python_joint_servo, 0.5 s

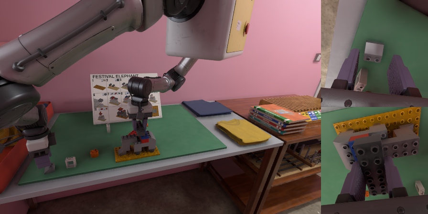R joints 32 0 -91 103 32 -100 -44, 211 126 142, 2 2 -100, 61 79 2, 31. L joints 25 58 -59 89 58 -63 94, 406 425 68, 0 0 -100, 90 -43 0, 45. Torso joints 520. Base. Camera -194 586 486, 51 -77 -38, -83 -56 4
right.servo_j([0.565, -0.005, -1.597, 1.802, 0.558, -1.740, -0.768])
right.gripper.move(0.031)
left.servo_j([0.434, 1.015, -1.032, 1.548, 1.014, -1.100, 1.639])
left.gripper.move(0.045)
torso.move(0.520)
base.move(0.000, 0.000, 0.000)

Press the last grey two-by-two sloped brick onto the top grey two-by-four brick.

right.servo_j([0.577, -0.078, -1.583, 1.652, 0.583, -1.699, -0.816])
right.gripper.move(0.000)
left.servo_j([0.433, 1.015, -1.033, 1.553, 1.010, -1.099, 1.639])
